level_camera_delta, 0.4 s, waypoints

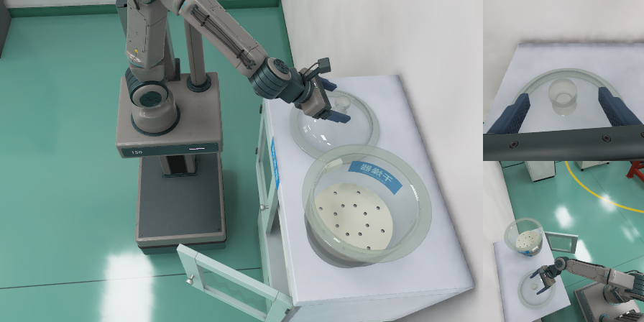R 255 778 614, 80 57 17, 21 -1 -98, 91. Camera 2068, 2 87 50, 100 -2 0

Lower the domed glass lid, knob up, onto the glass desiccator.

R520514505500500500495
